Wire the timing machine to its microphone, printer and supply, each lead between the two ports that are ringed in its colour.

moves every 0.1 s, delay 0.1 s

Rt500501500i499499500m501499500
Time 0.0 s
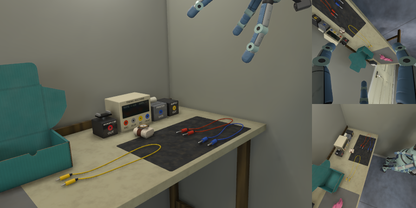C514 R531497384449577537446504416142t500418647i571541647m429541647e639429399

Rt500503500i495497501m505497501
Rt500521506i479488506m521488506
Rt500531507i479488505m521488505
Rt500531506i479488504m521488504
Rt500535500i479488501m521488501
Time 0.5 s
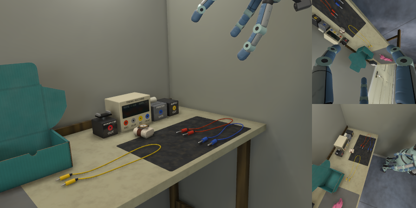C514 R531497384449577537446504416113t500436652i556532651m444532651e639429399

Rt500537493i479488499m521488499
Rt500537489i479488498m521488498
Rt500535483i482490496m518490496
Rt500531479i487492496m513492496
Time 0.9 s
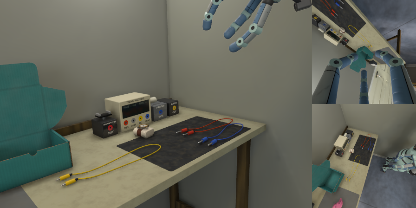C514 R531497384449577537446504416046t500480648i532518651m468518651e640429400

Rt500528475i491495496m509495496
Rt500522478
Rt500517481i498499499m502499499
Rt500511483
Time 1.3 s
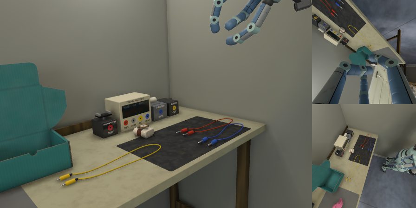C514 R531497384449577537446504416024t500517621i519511647m481511647e640429400

Rt500506487 B501502501
B503506504
Rt500500494 B507512509
Rt500500496 B510518514
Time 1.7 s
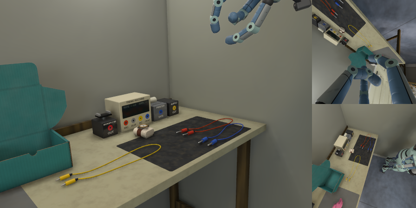C514 R531497384448577537447504416031t500528604i518510647m482510647e638429399

B513524518
B516528521
B518532523
Rt500500501 B518534525
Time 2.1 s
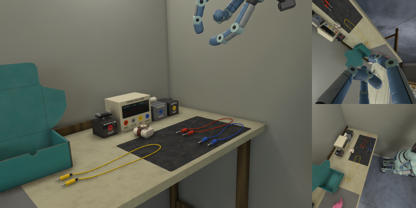C514 R520497378447577534451504413031t500528600i518510647m482510647e627429399

Rt500500502 B519536526
B519536526
Rt500500502 B519535526
B518533525
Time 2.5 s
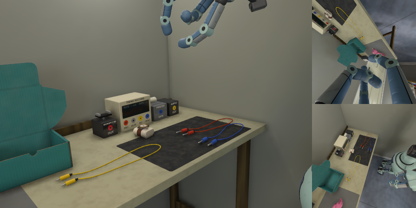C514 R503497369444577530458504409031t500528601i518510647m482510647e609429398

B516530522
B514526519
B512521516
B509516512
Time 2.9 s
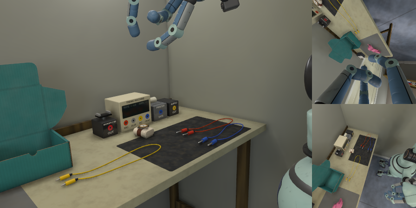C514 R490497359442578526464505407031t500528603i518510647m482510647e593429396

B506510508
hold
hold
hold
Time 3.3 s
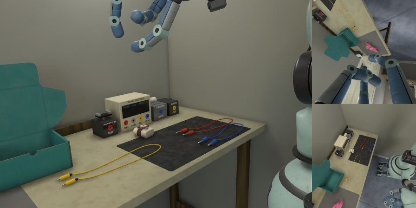C514 R485497355442578524466505406031t500528603i518510647m482510647e587429395

R499502504501498501500 B500500500
R496505510501496502500
R495508519502493503500
R495512528504490504500
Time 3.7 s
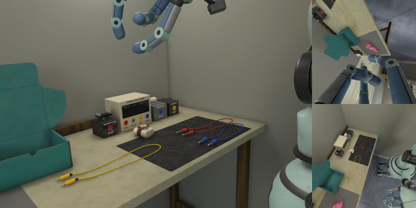C514 R485498357440576523469505405031t500528603i518510647m482510647e589429395

R496518535507488505500
R498523538508486505500
R499525539509485504500
R499524540510486504500
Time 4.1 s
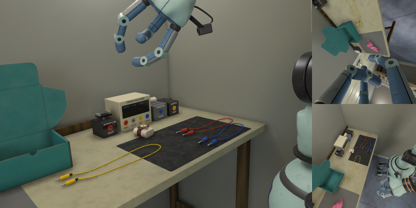C514 R483505371432571519486512402031t500528603i518510647m482510647e599430397

R497520540511486503500
R495517540511486503500
R494515542510486502500
R495515543509485500500
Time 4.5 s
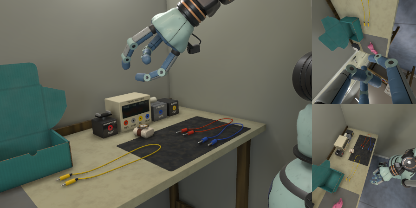C514 R482514389425565513506527404031t500528603i518510647m482510647e604430389

R497515541508486498500
R500515537506487497500
R502516537505487497500
R504518542505485497500
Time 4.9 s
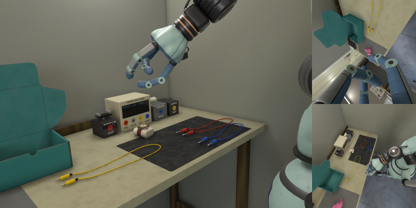C514 R481521406424565504527537411031t500528603i518510647m482510647e596429381

R508519546505484498500
R514519547506484499500
R519518546507485500500
R523518543508485500500
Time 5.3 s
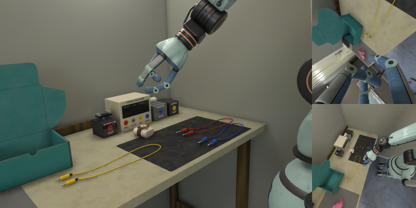C514 R485529424427568491548542423031t500528603i518510647m482510647e580429386

R525518541509485501500
R524516540510486501500
R522514540511487501500
R520514541513487501500
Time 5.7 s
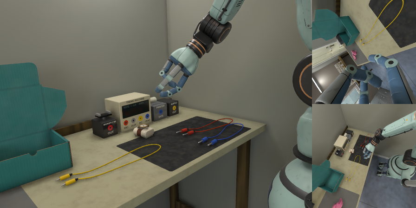C514 R496536442429569483563551442031t500528603i518510647m482510647e572431399

R520516542513487501500
R520519541512487500500
R521523540512486500500
R521526538511486500500
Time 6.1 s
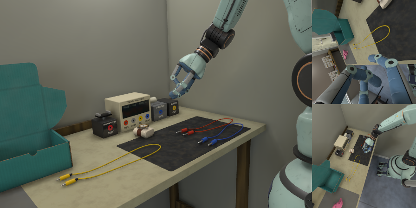C514 R506543460432571482572560466031t500528603i518510647m482510647e569436413

R521528537509485499500
R521528537509485499500
R521526537508485500500
R522524539508485501500
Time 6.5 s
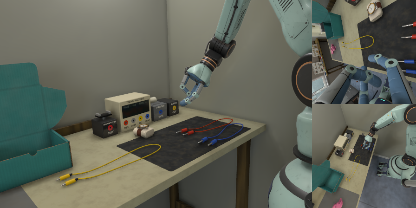C514 R516555475437574477577563491031t500528603i518510647m482510647e568445431

R522522541507485501500
R520519540507485502500
R519516539507484502500
R516514537507484503500
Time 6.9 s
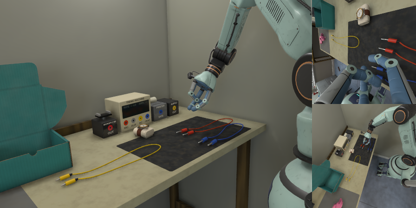C514 R526565492441575471575565516031t500528603i518510647m482510647e570458447

R513512532506485503500
R511510527505486502500
R508508520504489501500
R505506513503492501500
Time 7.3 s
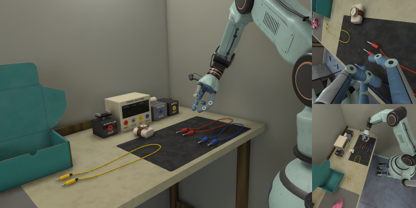C514 R532570506446576464566565538031t500528603i518510647m482510647e572471457

R502503506502496501500
R501501502
R500500501500500500500
hold
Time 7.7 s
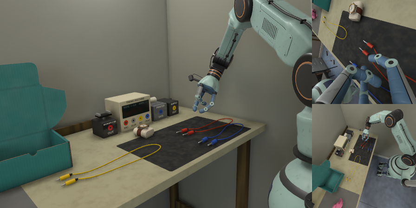C514 R534572509448577462562564545031t500528603i518510647m482510647e573476460

hold
R500500499
hold
hold
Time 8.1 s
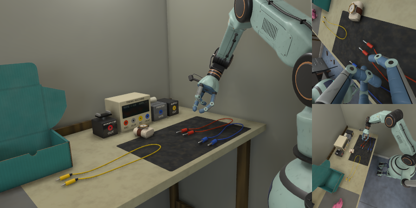C514 R534572509448577462562564545031t500528603i518510647m482510647e573476460

hold
hold
hold
R499500500
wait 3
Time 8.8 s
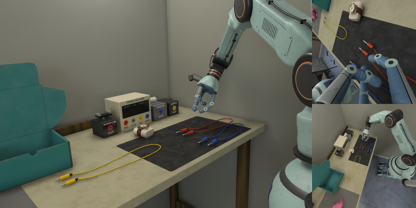C514 R534572509448577462562564545031t500528603i518510647m482510647e573476460

R498502500
R495506501
R491512501
R488516501
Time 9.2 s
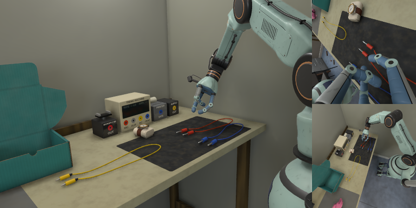C514 R532573510448577462562564545031t500528603i518510647m482510647e572477461

R485519502
R484522503500499500500
R485521502
R487518502
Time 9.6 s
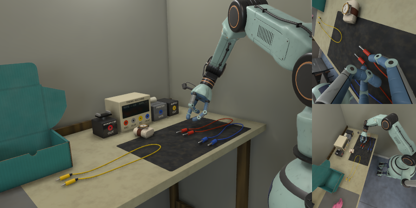C514 R526582511448576461562565545031t500528603i518510647m482510647e569483463

R490513501
R494508501
R497504500
hold
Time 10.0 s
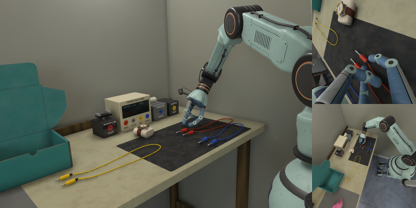C514 R522587511448576461562564545031t500528603i518510647m482510647e567488465

hold
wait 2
R501502499
R501504498
R501506496
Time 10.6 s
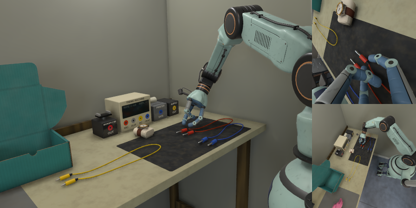C514 R522587511448576462562564545031t500528603i518510647m482510647e566488465

R500507495
R500508495501500500500
R501508495
R501506495
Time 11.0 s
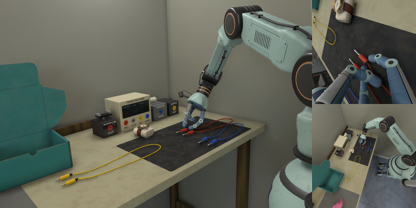C514 R522590509448577462562564546031t500528603i518510647m482510647e566489465

R501505497
hold
R500502499i500501500m499502500
Ri500503500m498503501
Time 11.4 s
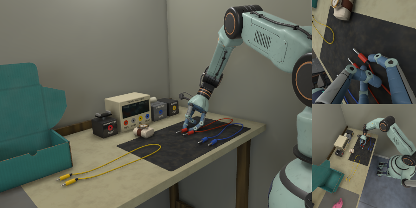C514 R523592508448577462561564546029t500528603i518509647m483509646e566488465

Ri499504500m497504501
Ri499505501m497506502
R500502499i499506501m496506503
R500503499i500506501m495507503
hold
Ri501500501m499500501
